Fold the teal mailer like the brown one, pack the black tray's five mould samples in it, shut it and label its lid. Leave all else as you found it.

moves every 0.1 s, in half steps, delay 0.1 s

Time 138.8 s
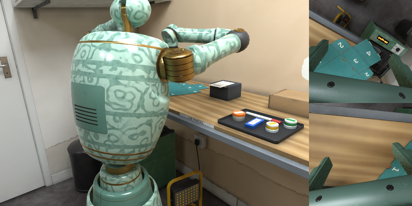C519 R518566524501600500419501558110e584519495 L462546552500600500418500558110e410513598

hold
L498500499
L498502496497498500500
L499504492492498501500
R498498499 L499506489486496501500
L497510482480492502500
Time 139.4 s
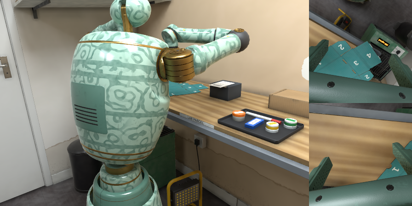C519 R518566524501600500419501558110e584519495 L462547551500600495417503556110e410516598

L496512476475490503500
L496512471469488503500e483536504
L494510467462484505500e479538501
L492506460458480507500
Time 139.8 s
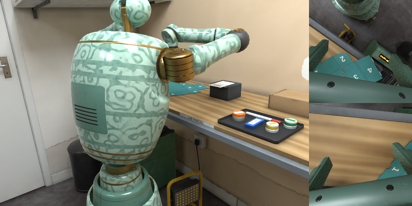C519 R518566524501600500419501558110e584519495 L461549545499596473412512547110e407523599

L493500455451476509500
L494492451447472514500
L494480451442468520500e474560494
L494466451437464523500e468562489
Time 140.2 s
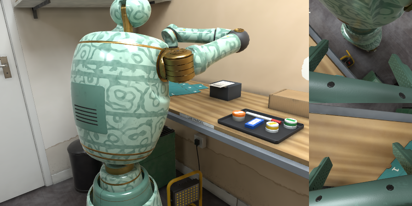C519 R518566524501600500419501558110e584519495 L460549537499583444405517526110e403532599

L496452455431462531500e463560485
L498438465427460538500e461558481
L503426477424460546500e459556477
L508416491420462553500e459554474
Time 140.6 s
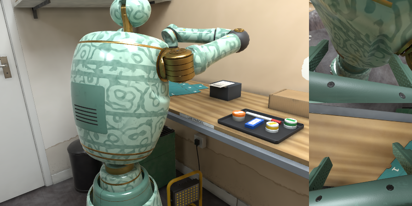C519 R518566524501600500419501558110e584519495 L459538529505545411400498493110e395544596

L511410509416466561500e457548470
L516408531413470565500e455542466
L521410553407474569500e451536462
L524418574405482572500e451530462
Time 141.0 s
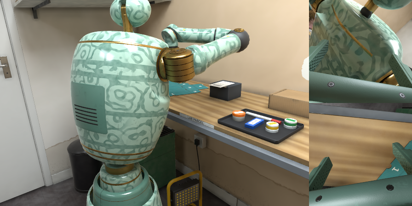C519 R518566524501600500419501558110e584519495 L462519532521491403416447487110e386554590

L528428592402490572500e452522461
L529442607399496572500e455516460
L529460619395502572500e455508460
L528482629393506567500e456500462
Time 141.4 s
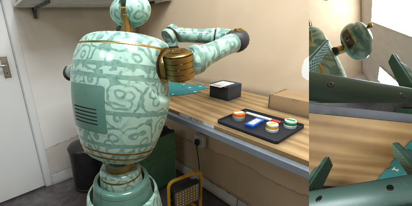C519 R518566524501600500419501558110e584519495 L468504556548442434460418542110e374559580

L527502634392510562500e460494464
L525520634389514556500e464490468
L521538629390516549500e464486471
L517554618392518543500e469482475
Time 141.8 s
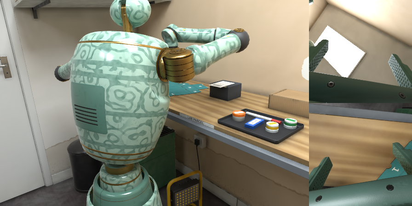C519 R518566524501600500419501558110e584519495 L473506581569433474492457590110e368557575

L515568605394518537500e475480480
L511576594397516532500e478480482
L509582580400514527500e483480486
L505586566404512522500e486480489
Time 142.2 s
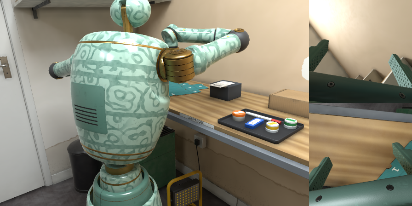C519 R518566524501600500419501558110e584519495 L476521602585448511507531595110e362552570

L502586551411510517500e489484491
L501584540418508515500e491480495
L499576530423506512500e494480498
L499570520431504511500e494484498
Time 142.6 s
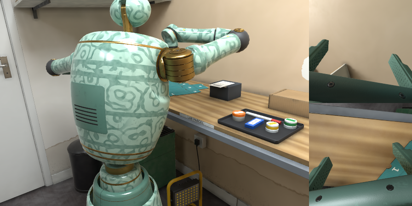C519 R518566524501600500419501558110e584519495 L477539613592473530506582556110e360547569

L497562513441502509500e497492497
L496554507448502507500e500492500
L497544503457502506500e497490500
L499534502465502505500
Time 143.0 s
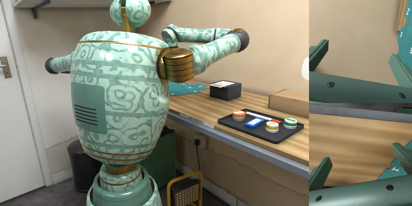C519 R518566524501600500419501558110e584519495 L477552616594492535502599516110e359545569

L498526499475500503500
L498516499486500501500
L498506499494500501500
hold
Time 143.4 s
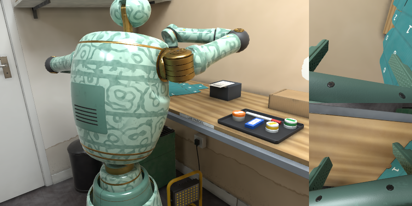C519 R518566524501600500419501558110e584519495 L477557616594500535500600500110e359544569

hold
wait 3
L500498497
hold
hold
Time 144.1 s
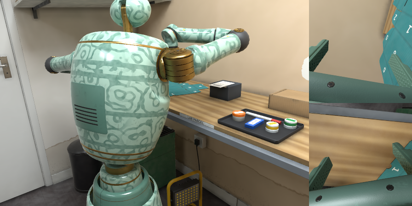C519 R518566524501600500419501558110e584519495 L477557616594500535500600500110e359544569

hold
R501500498 L500500500
Re500498497 Le502486504
R500502500e498496496 L500500500e502474507
Re498492493 Le505462509
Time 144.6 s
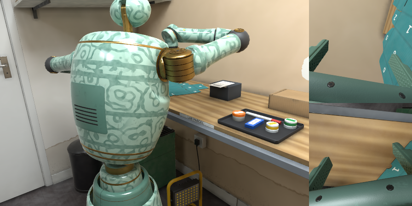C519 R518566524501600500419501558110e584519495 L477557616594500535500600500110e360541569

Re498490493 Le509452515
R501500498e498488490 L498502499499500502500e513438519
R501502498e496486489 Le519428524
Re495482488 Le528418528
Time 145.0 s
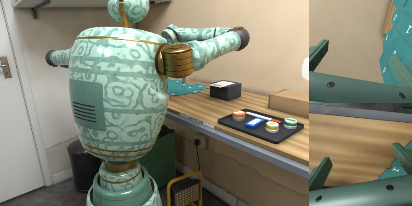C519 R518566524501600499419501558110e584517493 L477557616594500535500600500110e361533572

R500502497e495482488 Le534418531
Re495482488 Le536430529
Re495484488 L497502500e533444522
Re495480488 Le535448521
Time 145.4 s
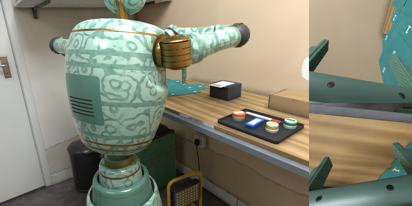C519 R518566524500600499419501558110e583513491 L477557616594500535500600500110e368517578

Re493480489 Le532456518
R501500498e493482489 Le529464516
Re493482489 Le528466513
Re493482489 L498498499e528468513
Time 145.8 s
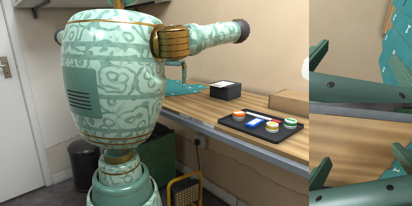C519 R518566524500600499419501558110e582509488 L477557616594500534500600500110e374508582

Re492482491 Le528470510
R501498498501500498500e492482491 Le540464515
Re492480491 L500498497e559452520
Re492482491 Le572448523
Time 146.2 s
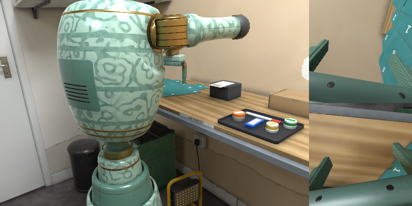C519 R518566524501600500419501558110e580505486 L477557616594500534500600500110e381501585

Re494486495 Le573456518
Re495490496 L500500500e565466515
L499498502e549478509
R500496500500500500500 Le527486504
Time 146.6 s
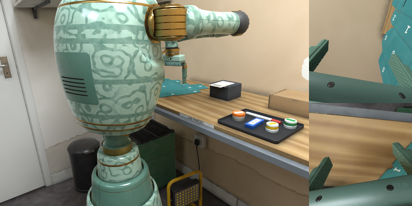C519 R518566524501600500419501558110e579502485 L477557616594500534500600500110e398490589

hold
hold
hold
R498498499
R494500498499502502500
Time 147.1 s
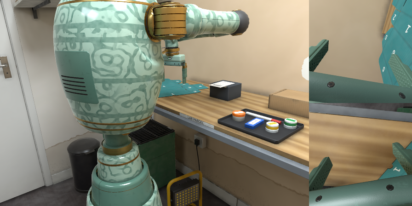C519 R518566524501600500419501558110e579502485 L477557616594500535500600500110e399490589

R488502498498504506500
R481502498497510510500e501504498
R470504496494514516500e499506502
R458504497491518521500e496512505
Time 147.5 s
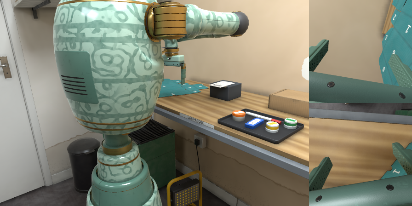C519 R515566523495600498422498562110e578503485 L477557616594500535500600500110e399490589

R450504498488524527500e495520503
R442500499486530530500e495522503
R432498498482536534500e493526505
R421492502478542539500e491532505
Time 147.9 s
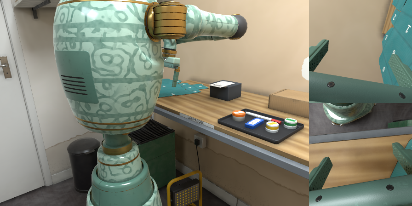C519 R506567523478597492433491574110e577507486 L477557616594500535500600500110e399490589

R416484508473548545500e490536502
R412474513468552549500e490536502
R410464522460558552500e487540503
R410452535453564554500e485542503
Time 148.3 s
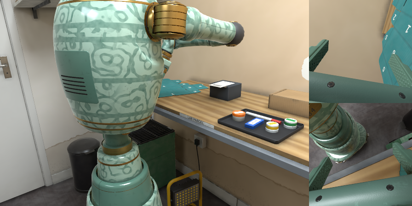C519 R486563525442580486470495595110e575515487 L477557616594500535500600500110e399490589

R415442550445570558500e484544500
R427436564435572560500e483548499
R443432582425574566500e481550498
R463432599419576568500e480550496
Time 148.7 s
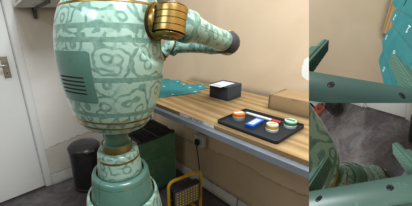C519 R470553534413550493509529595110e572522488 L477557616594500535500600500110e399490589

R486438612412576570500e478550495
R508450620406572570500e478546495
R530464628401570574500e478540495
R550480629399568575500e480532499
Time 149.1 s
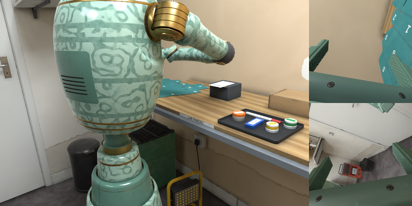C519 R467538560405505530517592536110e566533488 L477557616594500535500600500110e399490589

R563496622399564575500
R572510611399560575500
R572522598402556575500
R571532581406552573500
